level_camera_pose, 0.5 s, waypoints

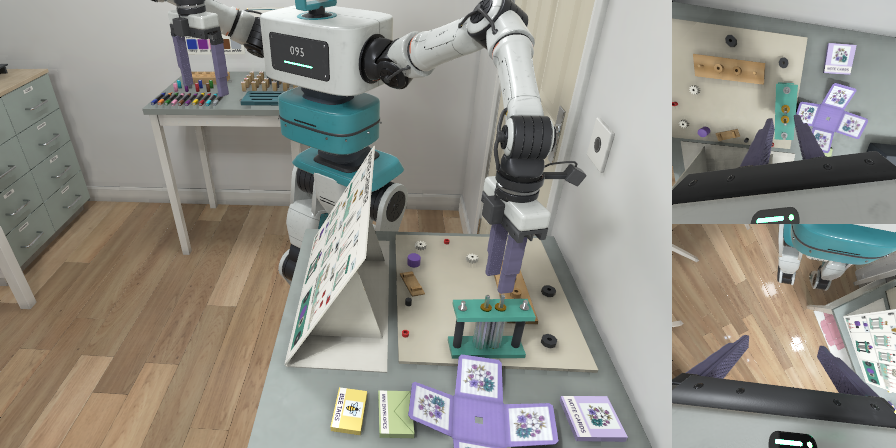R -329 373 1200, 0 100 0, 76 0 -65, 128. L 267 558 674, -1 100 -1, 18 0 -98, 38. Base. Camera 1539, -2 55 84, 100 3 0
R418593550500600500576500435128 L567640419499600499518500402038 B500500500

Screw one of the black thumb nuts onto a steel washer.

L592653420500600499522499402040
